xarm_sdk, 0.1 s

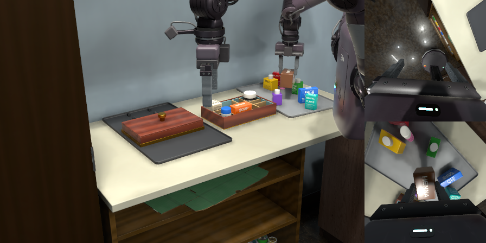R 236 -643 126, 1 0 -100, -98 20 -1, 50. L 463 227 330, 0 0 -100, 0 -100 0, 110. Base. Camera 345 1234 682, 17 -91 -39, -99 -17 -4
right.set_servo_cartesian([235.7, -643.2, 126.0, -179.6, -0.1, -101.4])
right.set_gripper_position(387)
left.set_servo_cartesian([463.2, 227.5, 330.4, -179.9, 0.1, 0.0])
left.set_gripper_position(850)
base.move(0.0, 0.0, 0.0)

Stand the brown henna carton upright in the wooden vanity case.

right.set_servo_cartesian([265.8, -618.2, 145.2, -180.1, 0.3, -105.9])
right.set_gripper_position(381)
left.set_servo_cartesian([463.4, 227.4, 330.4, -179.9, 0.1, 0.0])
base.move(0.1, 0.0, 0.0)
